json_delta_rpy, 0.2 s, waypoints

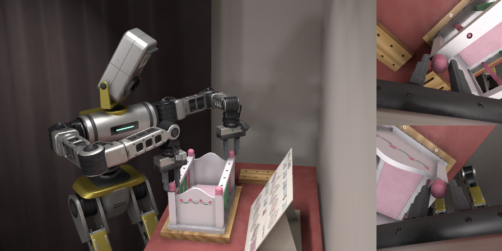R 339 51 196, 0 1 -100, -1 -100 -1, 36. L 243 411 195, 0 0 -100, -20 -98 0, 36. Base. Camera 1654 -784 951, -78 54 -32, 58 81 -3

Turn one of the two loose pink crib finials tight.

{"right": {"position": {"x": 0.1, "y": -0.2, "z": 1.1}, "rotation": {"roll": 0.0, "pitch": -0.2, "yaw": 28.2}}, "left": {"position": {"x": 0.1, "y": 0.2, "z": -0.3}, "rotation": {"roll": -0.1, "pitch": 0.0, "yaw": 28.5}}, "base": {"forward": 0.3, "left": 0.0, "turn_left": 0.0}}
